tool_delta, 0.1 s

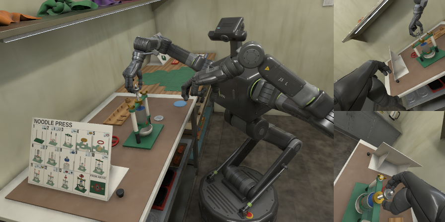R -199 440 1061, 0 100 1, -62 1 -78, 33, tips 15 23 125, 24 70 125, 6 71 125, -9 41 58, -22 41 52. L 73 351 702, -29 95 7, 93 30 -24, 66, tips 15 -6 124, 24 -87 125, 7 -88 125, -10 -41 66, -21 -39 60. Base. Camera 736, -5 48 88, 99 10 0

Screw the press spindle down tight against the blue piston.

R501501500499501446501t500500500i500500500m500500500r499499503l501499505 L499500500500500500499t500500500i500500500m500500500r500500500l500500500 B500500500
